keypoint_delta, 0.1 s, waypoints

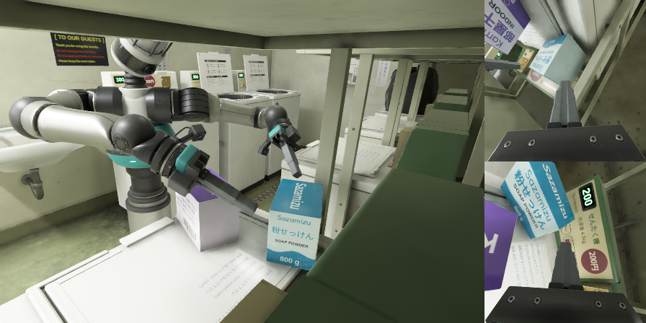R 17 228 399, 86 48 -19, 30 -76 -58, 0. L 136 247 603, 14 41 -90, 74 57 37, 0. Camera 1141, 1 35 94, 100 -2 0

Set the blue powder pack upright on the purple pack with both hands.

R544523494498505502501498498 L509520474504501502504502502
